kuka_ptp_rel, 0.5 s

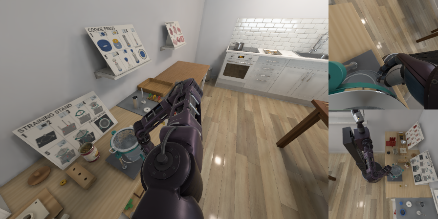R joints 69 97 -111 125 -113 58 29, 259 -386 886, 56 5 -83, -83 -7 -56, 2, tips 13 30 105, 20 45 105, 5 44 105, -8 35 48, -18 34 44. Torso joints 743. Base. Head -77 40. Camera 68 -87 1474, 17 -74 -65, -98 -22 0

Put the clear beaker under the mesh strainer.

PTP_REL {A1 -0.01, A2 -0.18, A3 0.03, A4 -0.18, A5 0.08, A6 -0.02, A7 0.00}
GRIP(12.2)
SET_thumb({thumb_x -0.3, thumb_y -6.3, thumb_z 0.3})
SET_index({index_x 0.1, index_y 7.2, index_z 0.2})
SET_middle({middle_x -0.2, middle_y 8.3, middle_z 0.0})
SET_ring({ring_x 0.1, ring_y 0.7, ring_z 1.3})
SET_little({little_x -0.3, little_y 0.0, little_z 1.1})
